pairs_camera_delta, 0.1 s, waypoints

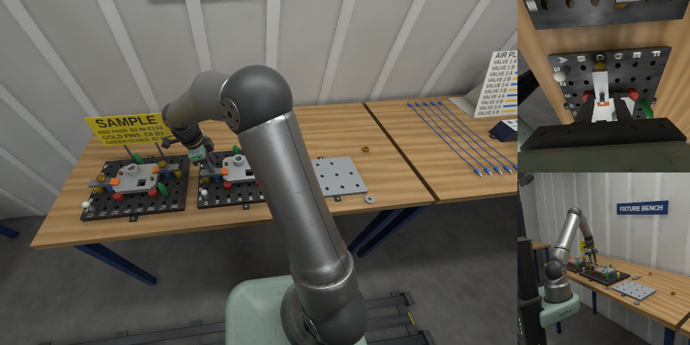R -169 -25 746, 25 58 78, -15 -77 62, 35. Base. Camera 665, 0 -63 -78

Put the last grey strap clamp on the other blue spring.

position x=+78 y=-55 z=+14 rotation rx=-1.5 ry=-16.4 rz=-15.1 grip=+11 | base forward=+0 left=+0 turn_left=+0.0
